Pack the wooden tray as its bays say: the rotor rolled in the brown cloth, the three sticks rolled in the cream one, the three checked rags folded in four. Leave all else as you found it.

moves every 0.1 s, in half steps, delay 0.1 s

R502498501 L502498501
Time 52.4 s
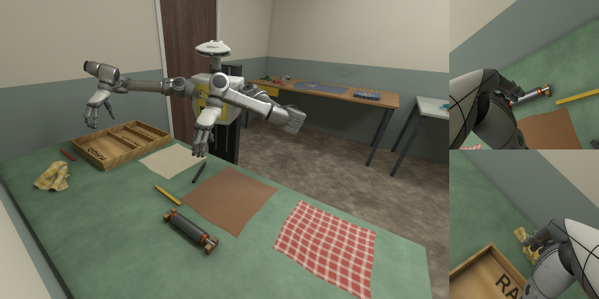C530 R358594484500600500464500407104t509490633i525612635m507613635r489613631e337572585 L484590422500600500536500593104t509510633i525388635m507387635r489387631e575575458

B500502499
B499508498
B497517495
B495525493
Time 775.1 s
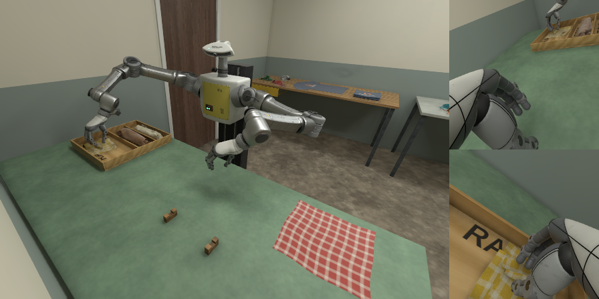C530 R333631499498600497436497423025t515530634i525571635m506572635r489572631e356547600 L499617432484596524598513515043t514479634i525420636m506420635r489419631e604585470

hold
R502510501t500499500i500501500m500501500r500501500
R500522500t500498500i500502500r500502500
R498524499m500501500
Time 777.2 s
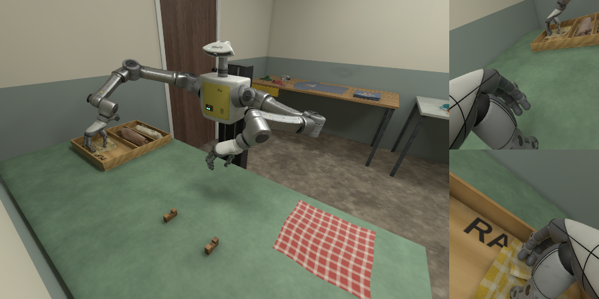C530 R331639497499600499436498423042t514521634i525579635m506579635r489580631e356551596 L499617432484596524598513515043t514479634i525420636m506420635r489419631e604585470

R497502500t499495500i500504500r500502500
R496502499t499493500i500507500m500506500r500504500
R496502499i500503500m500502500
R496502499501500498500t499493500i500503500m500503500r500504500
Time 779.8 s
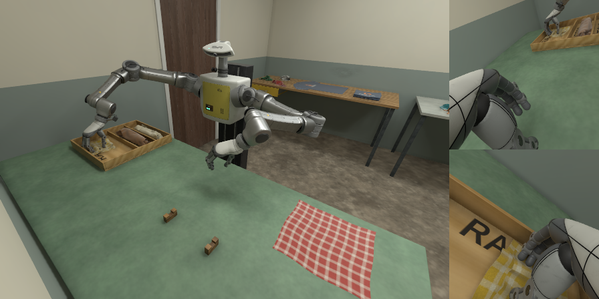C530 R330639496500600500436500423043t513519634i524578635m507577635r489573631e356552595 L499617432484596524598513515043t514479634i525420636m506420635r489419631e604585470

R504502508t499496500i500507500m500508500r500512500
Rt500499500i500502500m500503500r500505500
R504502505t499495500i500504500m500504500r500505500
R504502505t499497500i500501500m500501500r500501500
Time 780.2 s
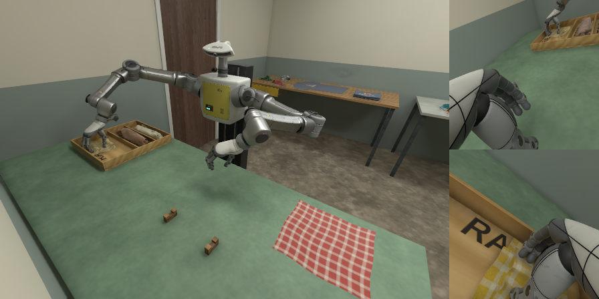C530 R331639497500600499436499423048t513519634i525584636m507584635r489584631e355552596 L499617432484596524598513515043t514479634i525420636m506420635r489419631e604585470

R504502508t499492500i500504500m500504500r500505500
Rt499495500i500501500m500501500r500502500
R502502507t499491500i500504500m500505500r500504500
R504502505t498488500i500506500m500508500r500506500
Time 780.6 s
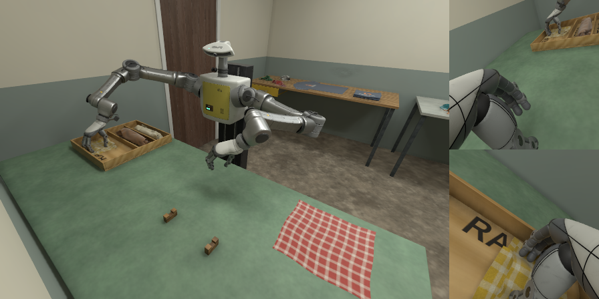C530 R331639498500600499436499423055t513515634i525587636m507587635r488588631e355551596 L499617432484596524598513515043t514479634i525420636m506420635r489419631e604585470

Rt498484499i500509500m500513500r500509500
Rt498487499m500511500
Rt499490499m499508500
R500500503m500504500
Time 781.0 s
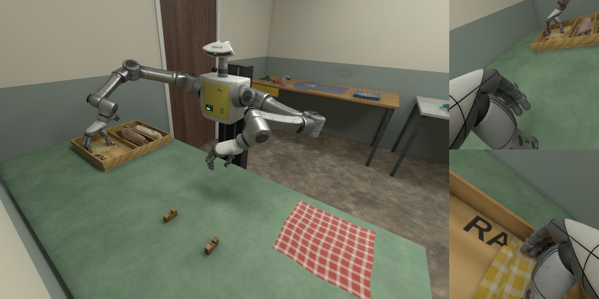C530 R331639498500600499436499423080t510500633i525596636m507598635r488597631e355551596 L499617432484596524598513515043t514479634i525420636m506420635r489419631e604585470

Rt500508501i500497500m500498500r500496500
Rt501520501i499491500m500493500r500494500
Rt502530500i499486500m500490500
Rt501527498i499487499m500490499r500496500
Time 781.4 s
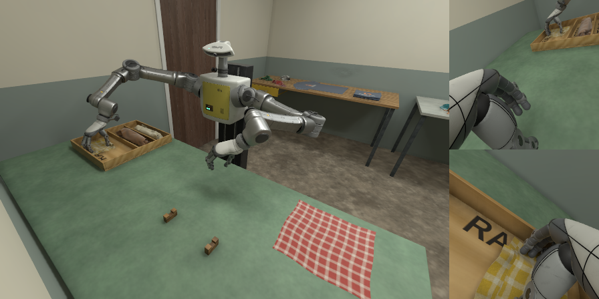C530 R331639498500600499436499423067t512509634i524590636m506595635r488592631e355551597 L499617432484596524598513514043t514479634i525420636m506420635r489419631e604585470

Rt500515498i500491499m500491500r500495500
Rt499505499i500493499m500490500r500492500
Rt499499500m500492500r500490500
Rt499498500r500489500
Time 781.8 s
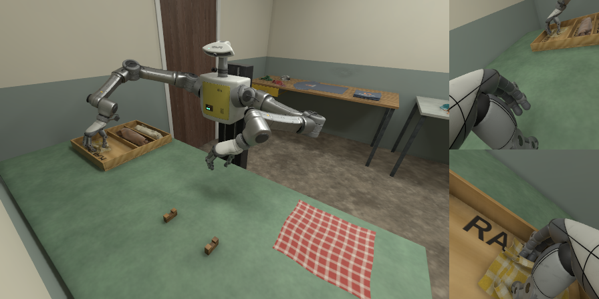C530 R331639498500600499436500423036t515528633i524578635m506582635r488585631e355551597 L499617432484596524598513515043t514479634i525420636m506420635r489419631e604585470

Rt499498500i501498500m500497500r500490500
Rt499497501i501500501r500495500
R500496503t498492501i501506501m500505501r500505500
R502490504t499495501i500504501m500503501r500506500
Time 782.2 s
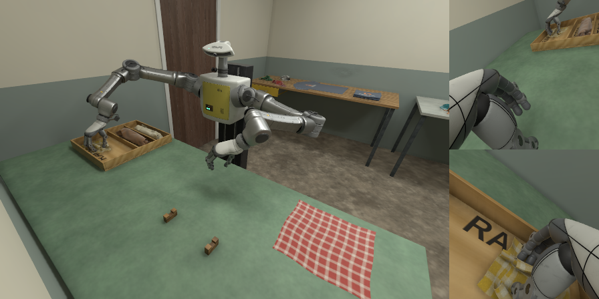C530 R331639498500600499436499423035t515526633i525577635m506578635r489574632e355551597 L499617432484596524598513515043t514479634i525420636m506420635r489419631e604585470

R502484501t499492500i500507500m500506500r500510500
R502474501499498502500t500498500i500502500m500501500r500504500
R505460504496496502500t499496500i500504500m500503500r500505500
R511448506495494504500t500498500i500501500m500501500r500501500
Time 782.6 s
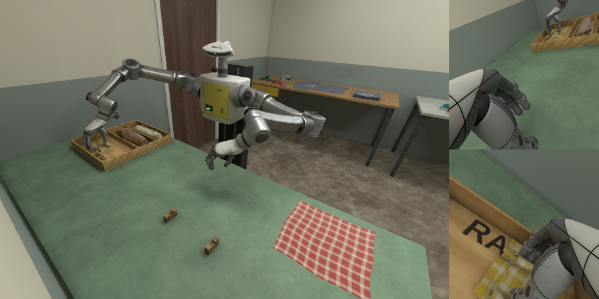C530 R332635498499600499437499423048t513519634i525583636m506584635r488584632e356550598 L499617432484596524598513515043t514479634i525420636m506420635r489419631e604585470

R518440506495494504500t500498500i500502500m500502500r500502500
R524438506495494504500i500501500m500500499r500500499
R529446505495496504500i500500499m500499500e507470513
R534456501495498504500t500501500i500499500m500500501r500499500
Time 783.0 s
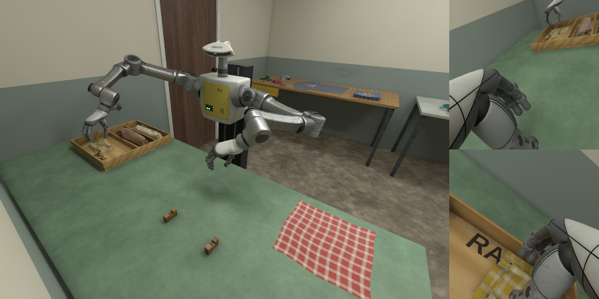C530 R335623499497600494440493420052t513517634i525585636m506585635r488585631e356545603 L499617432484596524598513514043t514479634i525420636m506420635r489419631e604585470

R542462497498500503500t500505500i500497500m500499500
R549466492498500503500t500502500i500498500m500498500r500498500
R556468490495500504500t500504500i500498500r500498500
R563472488495500504500t500499500i500500501m500499500r501500500
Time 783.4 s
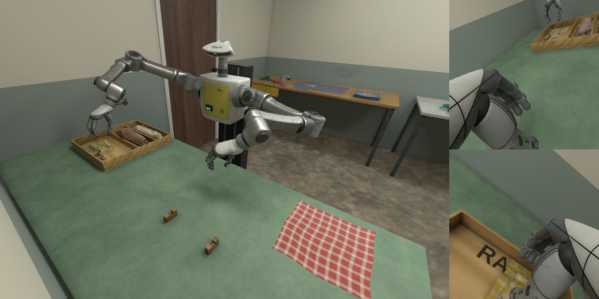C530 R345615497494599491440489420047t513519634i525582635m506583635r488584631e358539605 L499617432484596524598513515043t514479634i525420636m506420635r489419631e604585470

R568476487496500502500t500501500i500499500r500498500
R565482487498500503500t500506499i500496499m500498499
R538492494499500502500t500501500i500499500m500499500r500499500
Rt500499500
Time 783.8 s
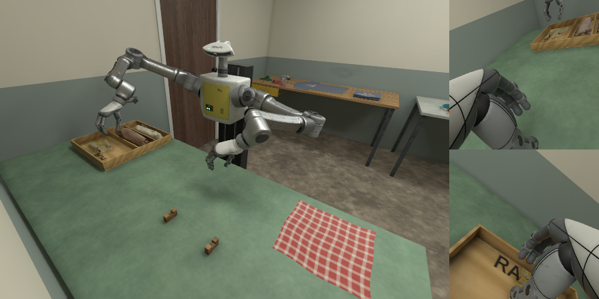C530 R358611494491599488441485421042t514523634i525580635m506582635r489582631e360534602 L499617432484596524598513514043t514479634i525420636m506420635r489419631e604585470

R500500503
hold
R489502501m500499500r500499500
R453514502502502497500
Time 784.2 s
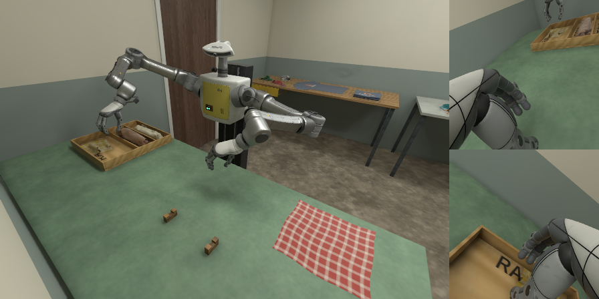C530 R358611494492599488441485421045t514521634i525581636m506582635r489582631e360534601 L499617432484596524598513514043t514479634i525420636m506420635r489419631e604585470

R422526503505504496500e492522494
R414534504506504495500i500499499e492526491
R422534503506504495500
R435534503505504496500t500504500i500497500m500499500
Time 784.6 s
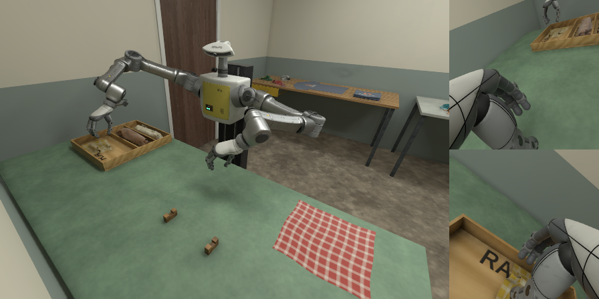C530 R343617494495600493438491422044t514521634i525580635m506581635r489581631e359538600 L499617432484596524598513515043t514479634i525420636m506420635r489419631e604585470

R449534504504504495500t500501500i500499500r500499500
R464536505504504495500t500503500i500499500m500499500
R472536504t500499500i500501500
R482538504500500500500
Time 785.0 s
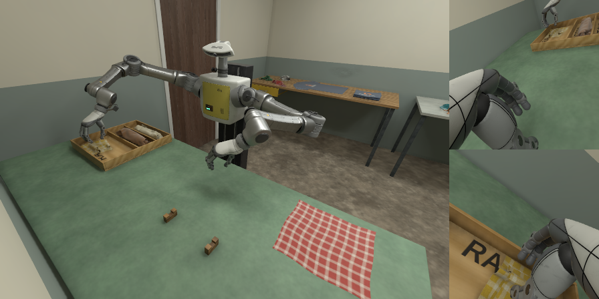C530 R333625494498600497436496423040t514523634i525579635m506580635r489580631e357545598 L499617432484596524598513515043t514479634i525420636m506420635r489419631e604585470

R489538504
R495536504
R498532503
R499526502
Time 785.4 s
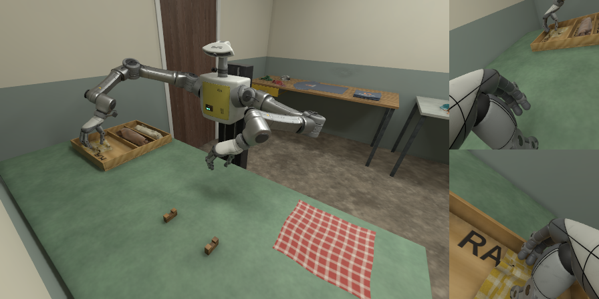C530 R330633495498600497436497423042t514522634i525580635m506580635r489580631e356549596 L499617432484596524598513515043t514479634i525420636m506420635r489419631e604585470

R500522503
R502518501
R500514503
R500510503
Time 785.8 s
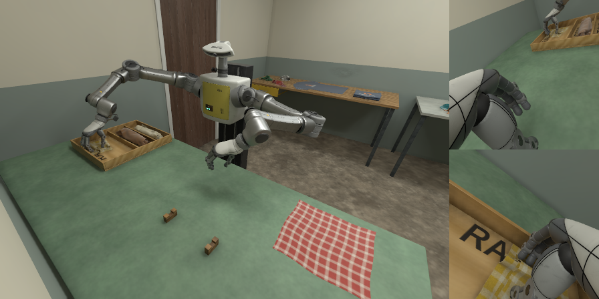C530 R330638494498600497436496423042t514522634i525580635m506580635r489580631e356552595 L499617432484596524598513515043t514479634i525420636m506420635r489419631e604585470

R500506503
hold
hold
R502502504t499496500i500503500m500504500r500503500
R505502506t499492500i500507500m500509500r500507500
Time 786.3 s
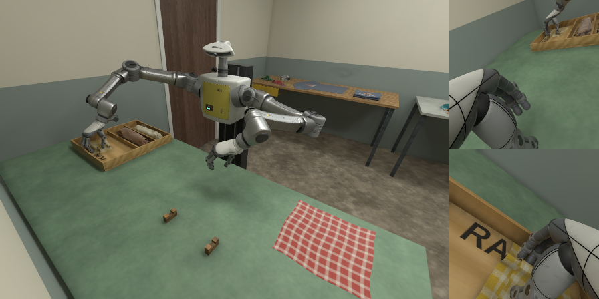C530 R330639495498600497436496423041t514522634i525580635m506579635r489580631e356552595 L499617432484596524598513514043t514479634i525420636m506420635r489419631e604585470

R504502508t498487500i500509500m500513500r500509500
R504502508t497483500i500510500m500516500r500510500
R504502508t497482499i500509500m500517499r500509500
R502502507t498485499m500516499
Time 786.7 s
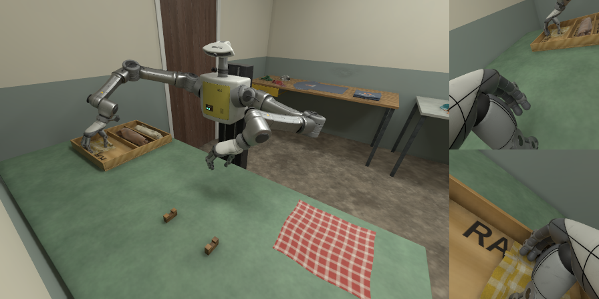C530 R331639496498600497436496423065t512509634i525591635m506591635r489592631e355552596 L499617432484596524598513514043t514479634i525420636m506420635r489419631e604585470

R502502507m500513499
R501500506500500500500t499495500
R502500504t500499500
R504500505t500502501m500506500e502494494
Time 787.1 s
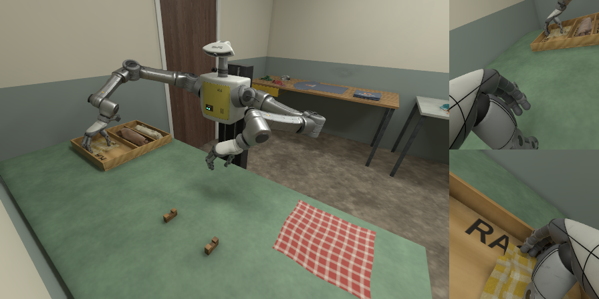C530 R332639497498600497436497423083t510498633i525595635m507600635r489596631e355551596 L499617432484596524598513515043t514479634i525420636m506420635r489419631e604585470

R504500508t500503501m500504500
Rt501504501m500501500
R504502505t501504500m500496500
Rt501504500m500493500
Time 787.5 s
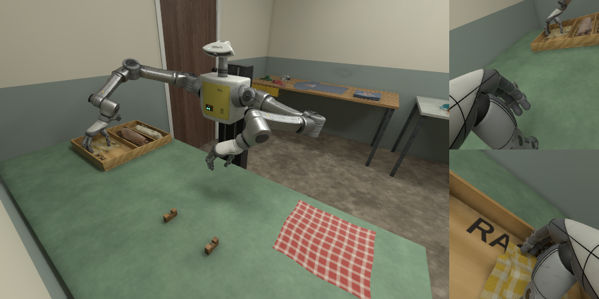C530 R333639498498600497436497423081t511502634i525595635m507603635r489596631e356550597 L499617432484596524598513515043t514479634i525420636m506420635r489419631e604585470

Rt501504500m500493500
Rt501504500
Rt501505500
hold
Rt501505500
hold
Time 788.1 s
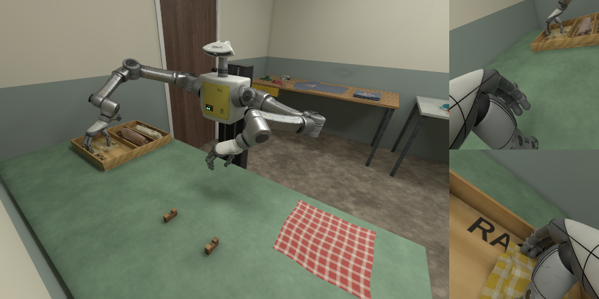C530 R333639498498600497436497423073t511506633i525595635m506596635r489596631e356550597 L499617432484596524598513515043t514479634i525420636m506420635r489419631e604585470

hold
R499498502t500503501 L500498503
R499494502
R500488503t500503501 L501496506
R502480501 Lt500502500i500498500m500498500r500498500
R503470502t500498499 L501494508498498499500t500503500i500497500m500497500
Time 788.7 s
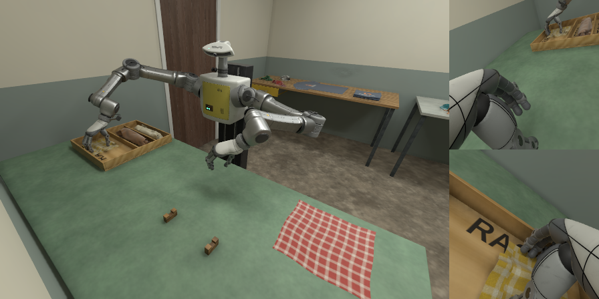C530 R333638498498600497436497423070t512509634i525595635m506596635r489596631e356550597 L499617432484596524598513515043t514479634i525420636m506420635r489419631e604585470

R503462502t500497499 L499490512497494498500t500502500i500499500m500499500r500499500
R511442506 L490482520495488496500t499504500i500497500m500496500r500496500
R521426509 L482474529495482494500t500502500i500499500m500499500r500498500
R530428510 L478472536495480494500t499504500i500496500m500496500r500496500
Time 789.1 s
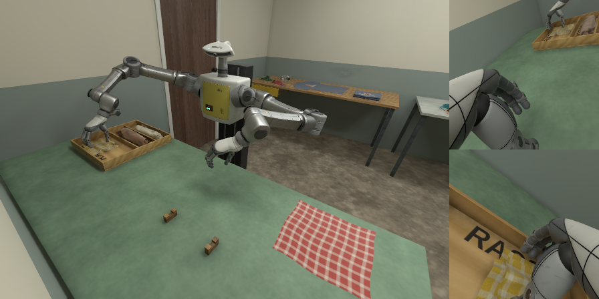C530 R334630498498600497436496423072t511507634i525595635m506596635r489596631e356546600 L498615434485596521598511519049t513482634i525417636m506417635r489416631e605582471

R535442510501498498500 L473476538494482495500t499506500i500493500m500494500r500494500
R544454509503496500500 L471482538494482495500t498509500i500490500m500490500r500491500
R555460507503494500500 L469484540495482496500t499508500i500492500m500492500r500492500
R568464510500494500500 L467484543495482496500
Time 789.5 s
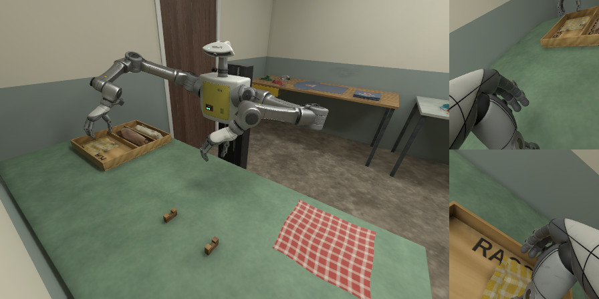C530 R341617500498600497437497422072t511507634i525595635m506596635r489596631e358539604 L493610441487598515594508532063t512489634i525409636m507409635r489409631e605576471

R574464512500496500500e512470504 L465484546495484496500
R579468513501496498500e513470500 L463486548496484495500
R583472511501494498500e511474496 L463488548496482495500
R581478512 L462490546495482496500
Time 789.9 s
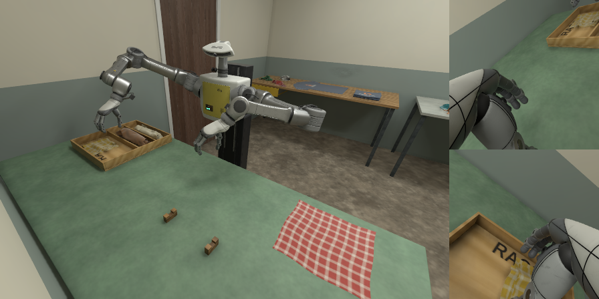C530 R356610502498600497440496420072t511507634i525595635m506596635r489596631e360533606 L485608450489599511590506544072t511493634i525405636m507405635r489404631e600577467

R577482514501496498500 L463490545495484496500
R557488511501496498500 L473492535498488496500e445536470
R535494507 L483494522e449552478
R524496506 L486496515498496499500e452564483
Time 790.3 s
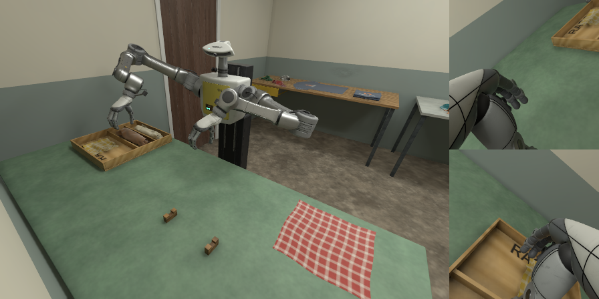C530 R372606504498600497442497418072t511507634i525595635m506596635r489596631e362529606 L478606458491599507584504554072t511493634i525405636m507405635r489404631e589583460

R522496507501498498500 L479492514493498500500e412610483
R522496507 L476486514491500498500e355668492
R522498507 L487496513497496498500e313698523
R534496508500498500500 L501506511505492496500e339654538
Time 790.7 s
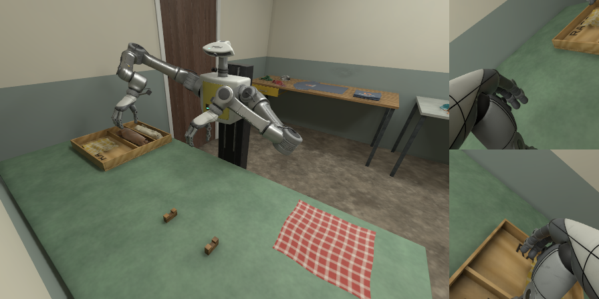C530 R377605505499600498443497418072t511507634i525595635m506596635r489596631e362528606 L474604461491600503583506555072t511493634i525405636m507405635r489404631e571606457

R555492514 L505508509e411570527
R555492514500498500500
R531494509 L503498502
hold
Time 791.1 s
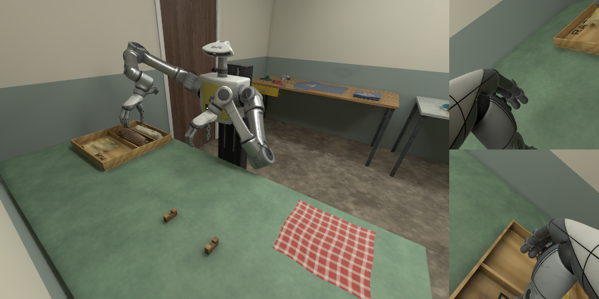C530 R386605507499600497444497417072t511507634i525595635m506596635r489596631e364526604 L474605462491599506581504559072t511493634i525405636m507405635r489404631e550626463

hold
hold
R502498501
hold
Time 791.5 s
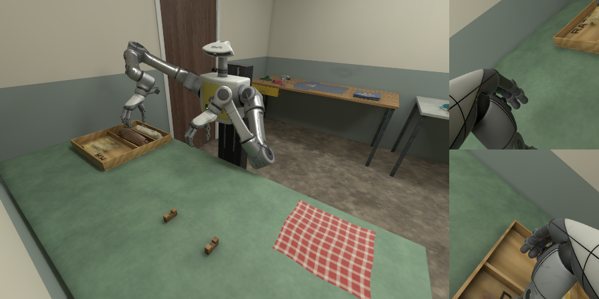C530 R386605508499600498444498417072t511507634i525595635m506596635r489596631e364526604 L474605462492600505581503558072t511493634i525405636m507405635r489404631e550626463

R506496499
L502498501
hold
hold
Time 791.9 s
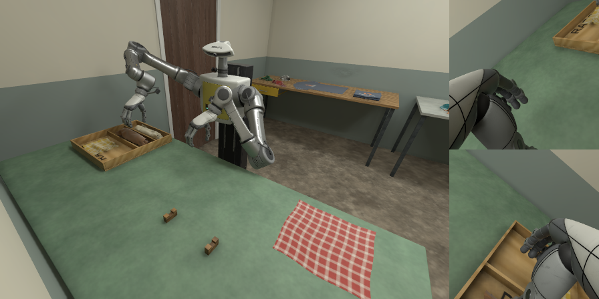C530 R387604507499600498444498417072t511507634i525595635m506596635r489596631e364525604 L474605462492600505581503558072t511493634i525405636m507405635r489404631e550626463

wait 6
L500496503
L491492508e496488492
L475486516497502500500e493470482
L460480525496504499500e488450473
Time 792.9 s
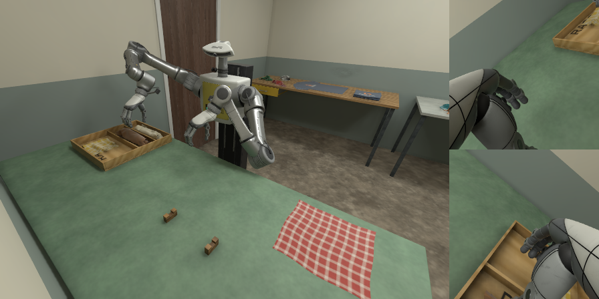C530 R387604507499600498444498417072t511507634i525595635m506596635r489596631e364525604 L472604463492600505581504558072t511493634i525405636m507405635r489404631e550625462

L449478534494504498500e484432465
L443478542494502498500e483414459
L442482546496502499500e485400461
L447488542496498499500e488390466
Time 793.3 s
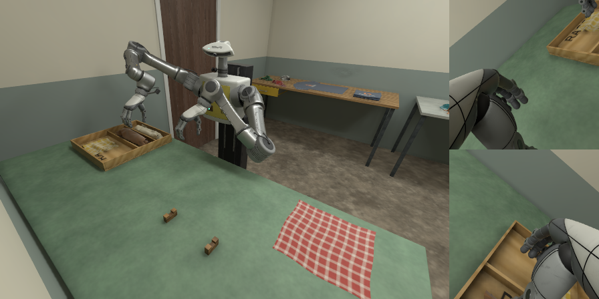C530 R387604507499600498444498417072t511507634i525595635m506596635r489596631e364525604 L461600470494600500582504556072t511493634i525405636m507405635r489404631e547610454

L458494535497494498500e494380472
L469502527497490498500e500378480
L482508514500486497500e513380487
Re501502496 L493510502501482498500e519390495
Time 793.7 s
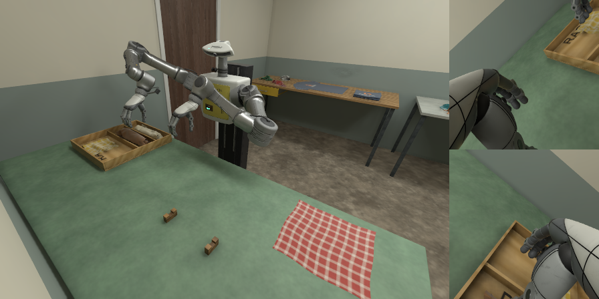C530 R387604507499600498444498417072t511507634i525595635m506596635r489596631e364525603 L452600476498600497579504561072t511493634i525405636m507405635r489404631e544585448

L503510492503480500500e520400503
L510508487503480500500e521418506
L511504486502484501500e520438507
L509502489502488501500e515454507
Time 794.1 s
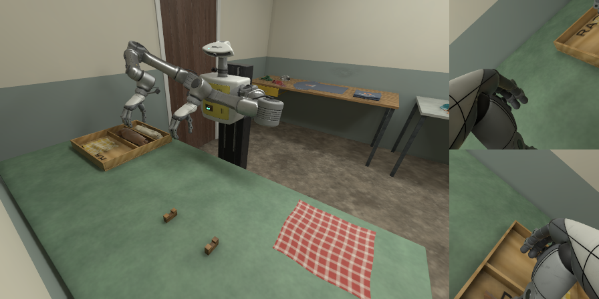C530 R387604507499600498444498417072t511507634i525595635m506596635r489596631e364525604 L453603474500600498570502571072t511493634i525405636m507405635r489404631e548564448

L508502493502492501500e511470506
Le506488502
L503498500
hold
